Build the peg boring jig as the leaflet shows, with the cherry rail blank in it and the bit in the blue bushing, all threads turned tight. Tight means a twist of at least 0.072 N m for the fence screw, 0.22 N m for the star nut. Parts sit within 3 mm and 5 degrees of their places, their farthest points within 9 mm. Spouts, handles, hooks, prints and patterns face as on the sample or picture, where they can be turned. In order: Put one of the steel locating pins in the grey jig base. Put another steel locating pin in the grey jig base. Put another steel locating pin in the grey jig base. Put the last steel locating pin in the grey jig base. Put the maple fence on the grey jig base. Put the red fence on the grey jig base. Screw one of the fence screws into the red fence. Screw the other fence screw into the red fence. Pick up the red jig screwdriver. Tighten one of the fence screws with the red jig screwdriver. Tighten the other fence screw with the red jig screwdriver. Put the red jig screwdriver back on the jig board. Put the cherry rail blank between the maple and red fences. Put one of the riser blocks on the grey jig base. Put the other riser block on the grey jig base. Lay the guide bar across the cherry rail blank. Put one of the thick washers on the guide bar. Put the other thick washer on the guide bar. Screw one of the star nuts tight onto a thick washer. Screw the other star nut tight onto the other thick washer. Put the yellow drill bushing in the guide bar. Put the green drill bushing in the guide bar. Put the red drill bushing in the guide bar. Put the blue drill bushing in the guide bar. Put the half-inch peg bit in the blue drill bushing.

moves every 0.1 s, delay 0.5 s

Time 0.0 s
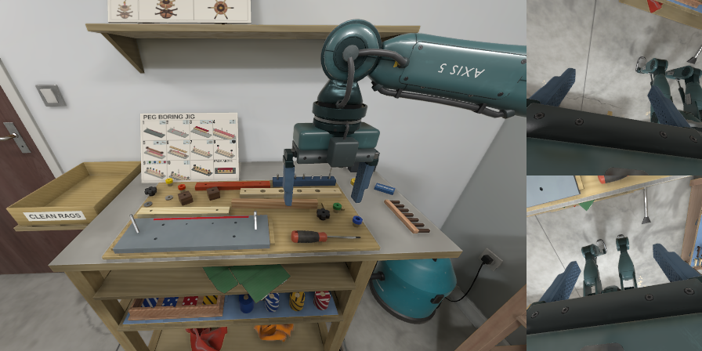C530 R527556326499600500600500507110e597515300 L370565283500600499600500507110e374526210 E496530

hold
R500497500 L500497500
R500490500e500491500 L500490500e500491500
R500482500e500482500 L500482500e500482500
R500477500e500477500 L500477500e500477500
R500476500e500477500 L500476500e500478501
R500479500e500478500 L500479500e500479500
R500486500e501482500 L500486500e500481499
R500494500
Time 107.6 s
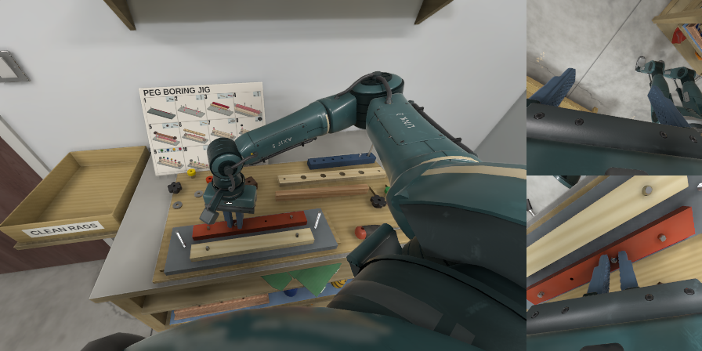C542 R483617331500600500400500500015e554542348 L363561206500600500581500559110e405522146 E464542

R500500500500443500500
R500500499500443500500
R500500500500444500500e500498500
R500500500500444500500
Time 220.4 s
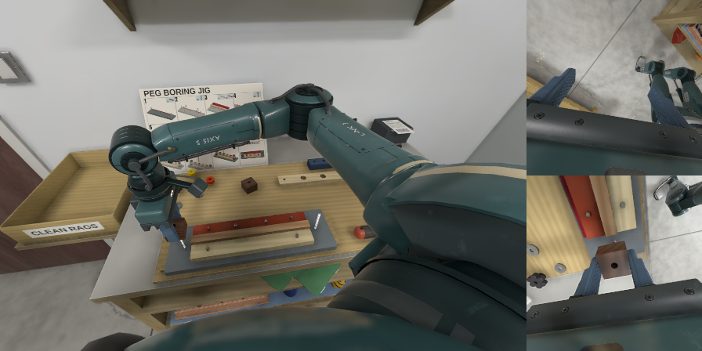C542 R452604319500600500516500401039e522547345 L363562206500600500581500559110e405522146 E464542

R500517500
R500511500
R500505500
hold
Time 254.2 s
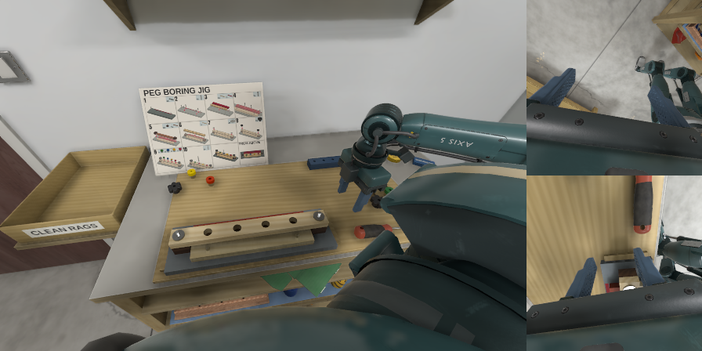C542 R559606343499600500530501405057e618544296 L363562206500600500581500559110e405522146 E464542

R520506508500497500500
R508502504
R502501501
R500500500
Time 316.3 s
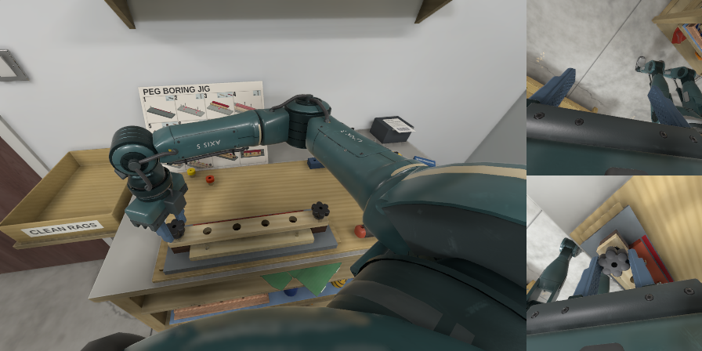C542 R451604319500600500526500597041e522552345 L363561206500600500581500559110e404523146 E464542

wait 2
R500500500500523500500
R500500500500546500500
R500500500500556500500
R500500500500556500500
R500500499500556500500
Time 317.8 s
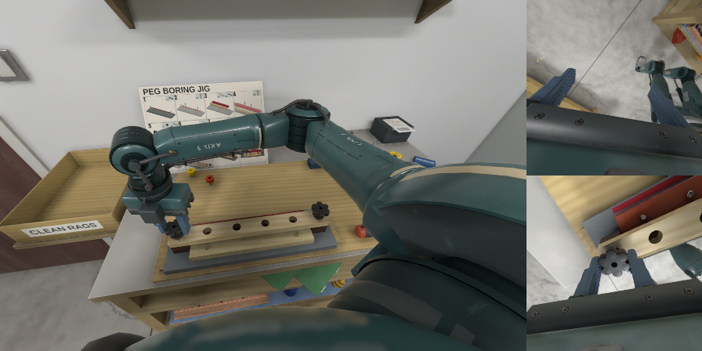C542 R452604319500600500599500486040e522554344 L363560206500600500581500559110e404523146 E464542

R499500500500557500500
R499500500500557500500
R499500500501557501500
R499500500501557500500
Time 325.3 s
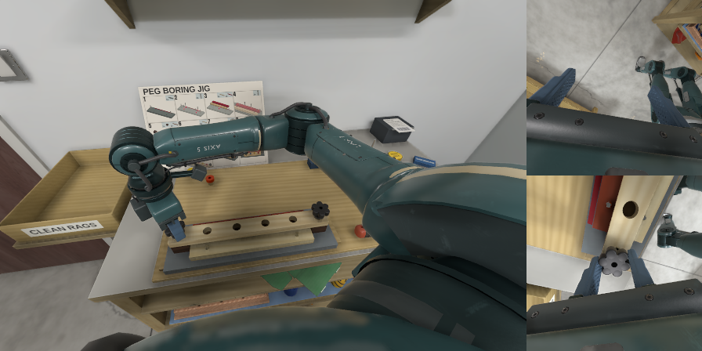C542 R452604319500600500556500417040e522555344 L363560206500600500581500559110e404523146 E464542

R499500500501557500500
R499500500501557500500
R499500500501557500500
R499500500501557499500
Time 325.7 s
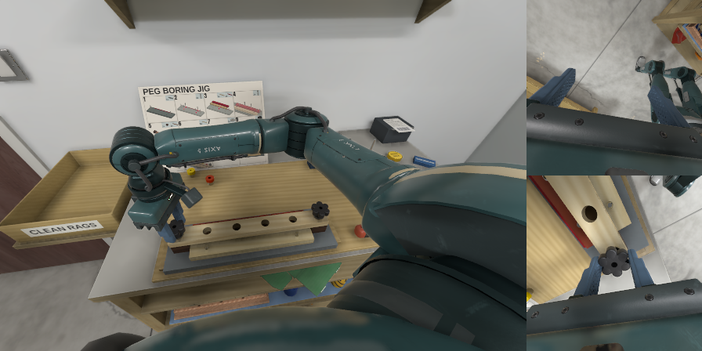C542 R452604319500600500477500403040e522557344 L363560206500600500581500559110e404523146 E464542

R500500500501556499500
R500500500500556499500
R500500500500557499500
R500500500500557500500
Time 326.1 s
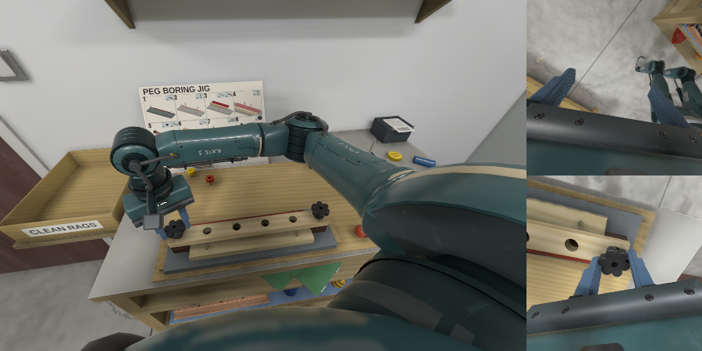C542 R452604319499600500413499451040e522560343 L363560206500600500581500559110e404523146 E464542

R500500500500553500512
R500500500500534500500
R500500500500513500500
hold
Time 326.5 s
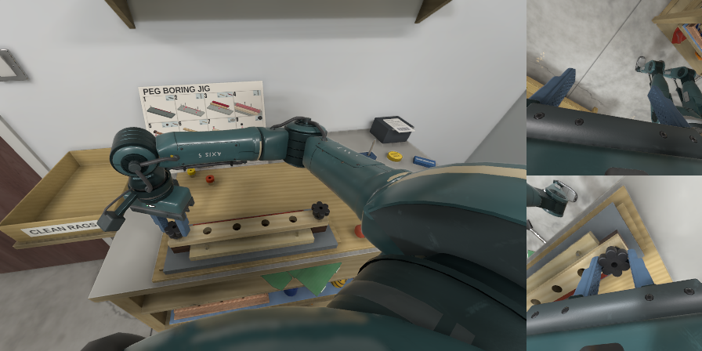C542 R452604319499600500405499530040e522562343 L363560206500600500581500559110e404523146 E464542

hold
hold
R500500500500477500500
R500500500500454500500
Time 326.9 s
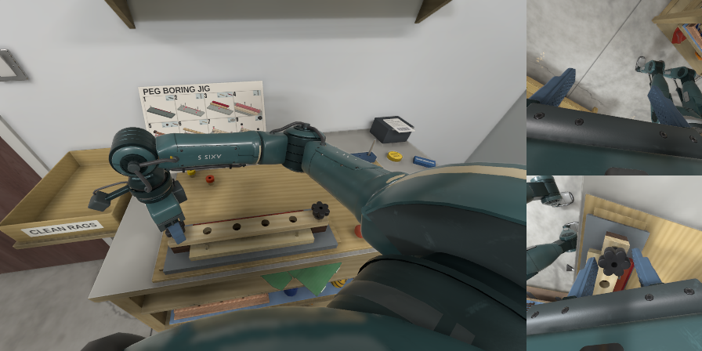C542 R452604319499600501439499580052e522565342 L363560206500600500581500559110e404523146 E464542

R500500500500444500500
R500500500500444500500
R500500500500443499500
R500499500500443500500
R500500500500443500500
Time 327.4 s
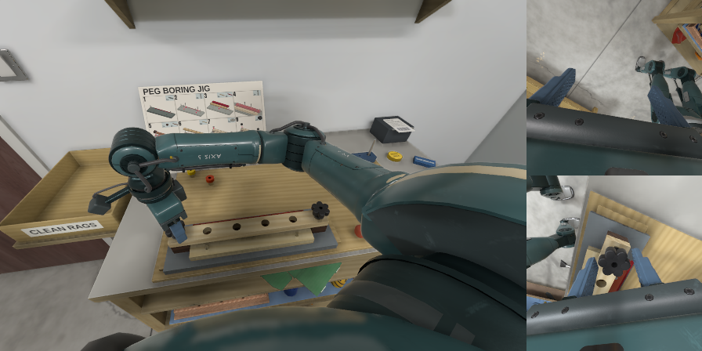C542 R452605319500600501424499565052e522565342 L363560206500600500581500559110e404523146 E464542

R500500500500443500500
R500500500500443500500
R500500500500443500500
R500500500500443500500
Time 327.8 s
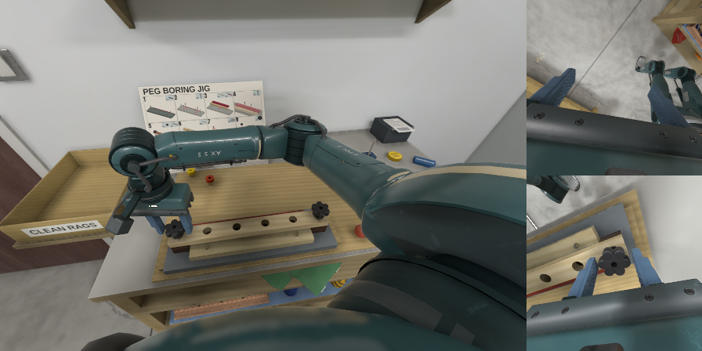C542 R452604319500600501401500488052e522561343 L363560206500600500581500559110e404523146 E464542

R500500500500444499500
R500500500500444499500
R500500500499443500500
R500500500499443500500
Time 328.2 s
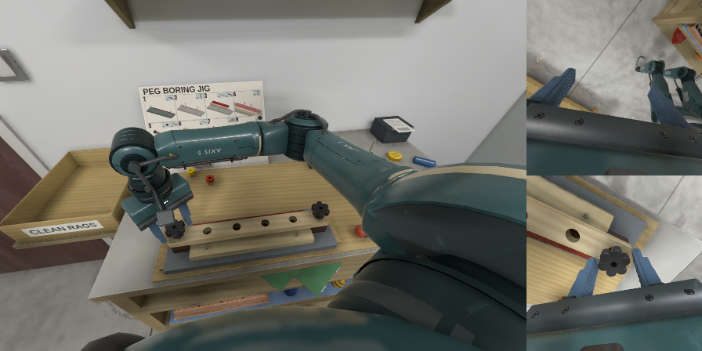C542 R452605319500600501442500419052e522559344 L363560206500600500581500559110e404523146 E464542

R500500500500443500500
R500500500500443500500
R500500500500443500500
R500500500500443500500
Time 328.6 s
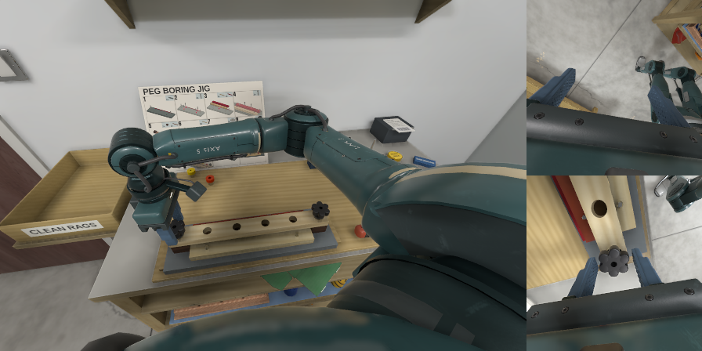C542 R452604319500600501520501402052e522557344 L363560206500600500581500559110e404523146 E464542

R500500500500443500500
R500500500500443500500
R500500500500443499500
R500500500500444499500
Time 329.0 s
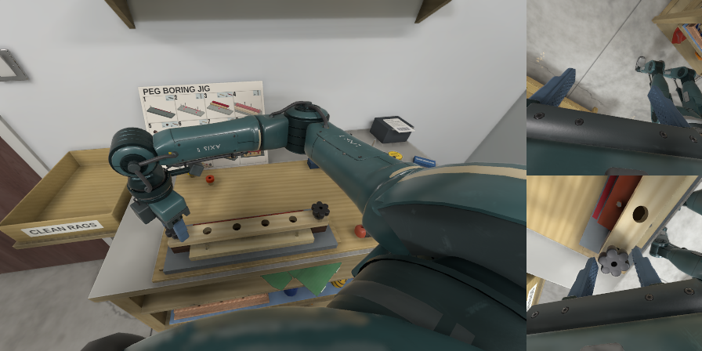C542 R452604319500600501586500448052e522555344 L363560206500600500581500559110e404523146 E464542

R500500500499444500500
R500500500499443500500
R500500501500447500500
R500500500500466500500
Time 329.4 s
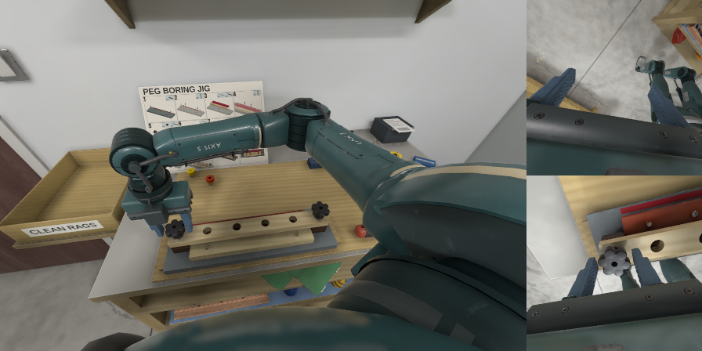C542 R452604319500600501596500528052e522553344 L363560206500600500581500559110e404523146 E464542

R500500500500487500500
hold
R500500500500500500460
R500500500500500500460
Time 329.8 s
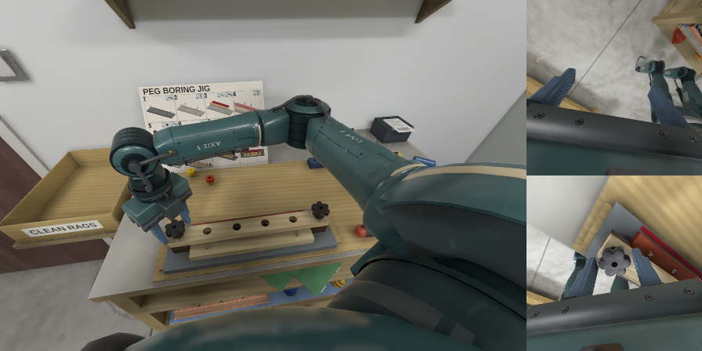C542 R452605319500600500545500589052e522552345 L363560206500600500581500559110e404523146 E464542

R500500500500500500460
R500500500500500500460
R500500500500500500490
R500500500500500500490
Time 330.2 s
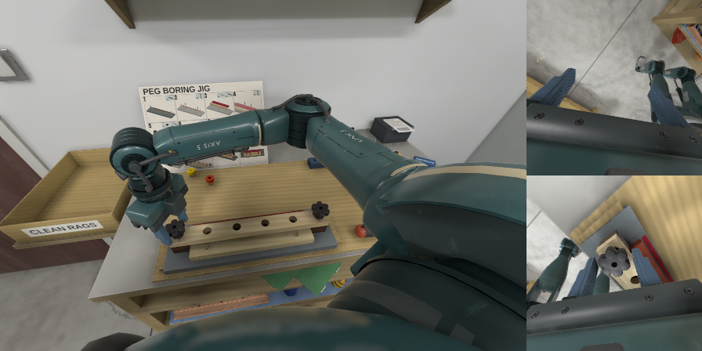C542 R452605319500600500526500597052e522552345 L363560206500600500581500559110e404523146 E464542

R500500500500500500490
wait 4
R500500500500522500500
R500500500500543500500
R500500500500552500500
R500500500500553500500
R500500500500553500500
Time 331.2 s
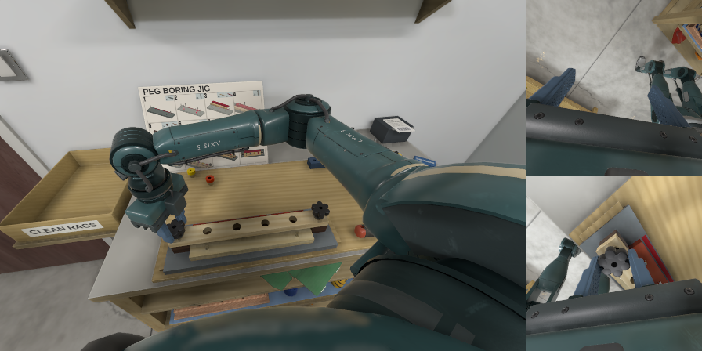C542 R452605319500600500526500597041e522552345 L363560206500600500581500559110e404523146 E464542

R500500500500553500500
R500500500500552500500
R500500500500553500500
R500500500500553500500
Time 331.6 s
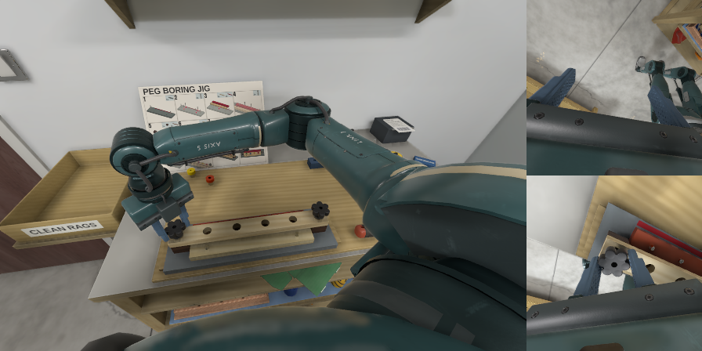C542 R452605319500600500575500566041e522552345 L363560206500600500581500559110e404523146 E464542

R500500500500553500500
R500500500500553500500
R500500500500553500500
R500500500500553500500
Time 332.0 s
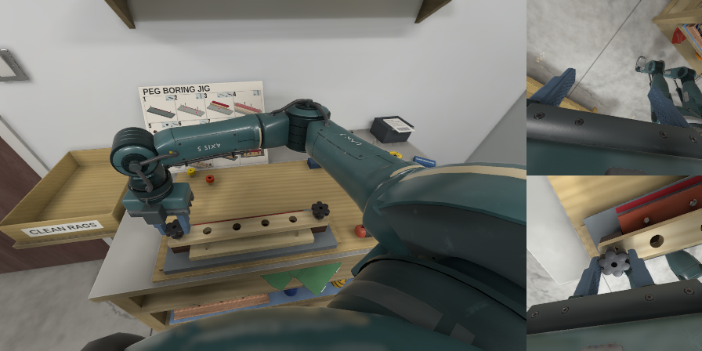C542 R452605319500600500600500496041e522554344 L363560206500600500581500559110e404523146 E464542

R500500500500553500500
R500500500500553500500
R500500500500553500500
R500500500500553500500
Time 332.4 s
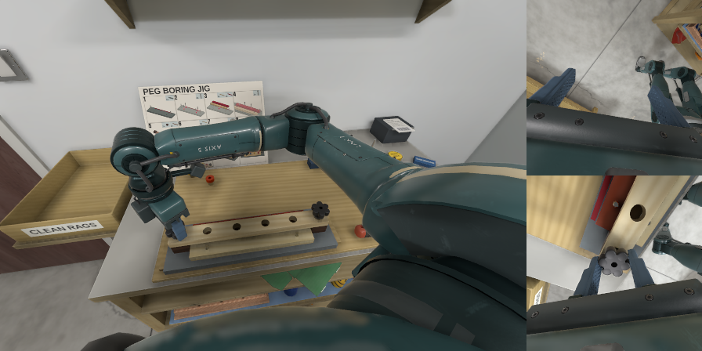C542 R452605319500600500569500427041e522555344 L363560206500600500581500559110e404523146 E464542

R500500500500552500500
R500500500500552500500
R500500500500551500500
R500500500500543500500
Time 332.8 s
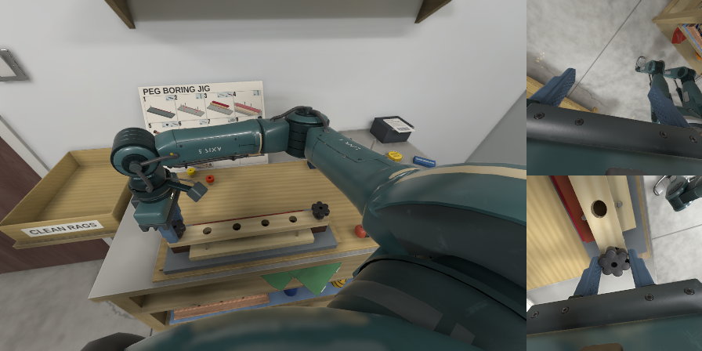C542 R452605319499600500499500400041e522557344 L363560206500600500581500559110e404523146 E464542

R500500500500533500500
R500500500500527500500
R500500500500526500500e499499500
R500500500500526500500
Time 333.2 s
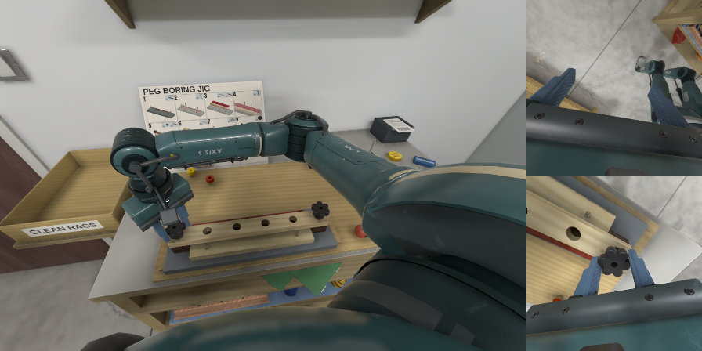C542 R452605319499600500430500428041e522559344 L363560206500600500581500559110e404523146 E464542

R500500500500526500500
R500500500500526500500
R500500500500526500500
R500500500500526500500
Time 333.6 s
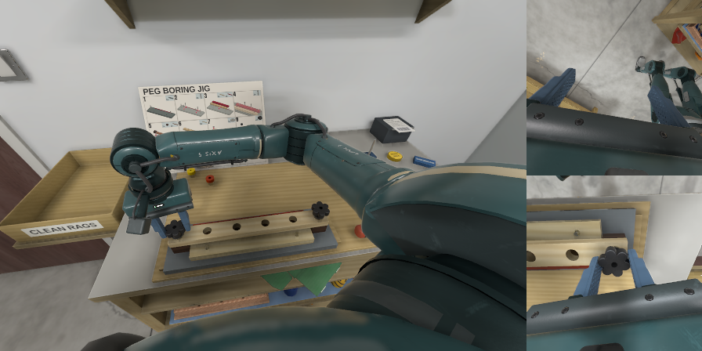C542 R452605319500600500405500469041e522561343 L363560206500600500581500559110e404523146 E464542

R500500500500527500500
R500500500500527500500
R500500500500525500500
R500500500500520500500
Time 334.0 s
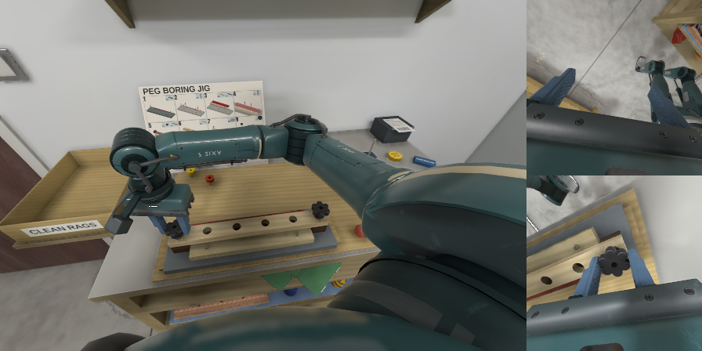C542 R452605319500600500400500506041e522561343 L363560206500600500581500559110e404523146 E464542

R500500500500499500500
hold
hold
hold
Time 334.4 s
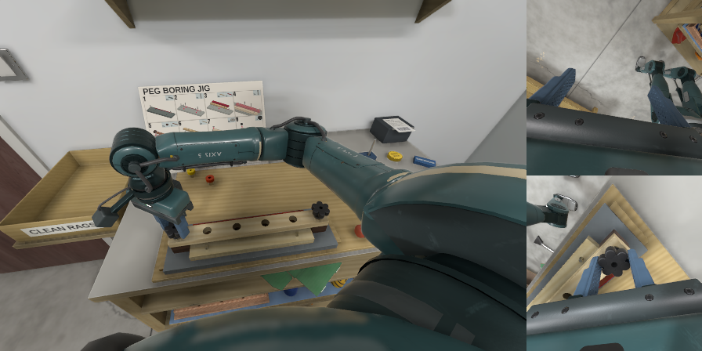C542 R452605319500600500410499543041e522562343 L363560206500600500581500559110e404523146 E464542

hold
R500500500500504500500
R500500500500508500500
R500500500500508500500
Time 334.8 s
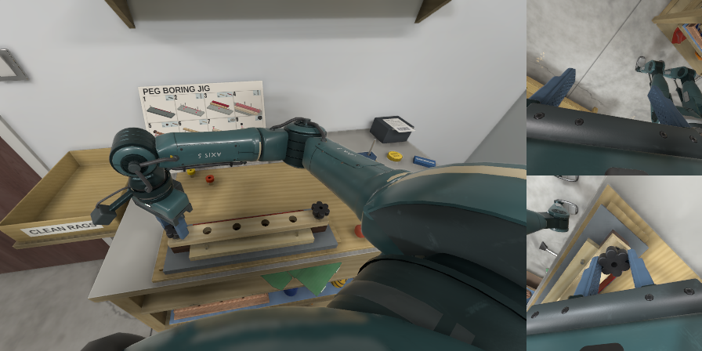C542 R452605319500600500411499546040e522563343 L363560206500600500581500559110e404523146 E464542

hold
hold
R500500500500503500513
hold
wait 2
